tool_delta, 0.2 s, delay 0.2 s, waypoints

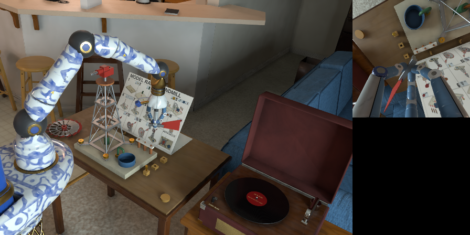R -28 782 1272, -2 100 2, -1 -2 100, 6, tips 0 -18 146, 5 5 146, -6 5 146. Base. Camera 1009, 4 51 86, 100 -8 0

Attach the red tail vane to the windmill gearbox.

R558529395501501449494t500513493i486490490m513491490 B500500500
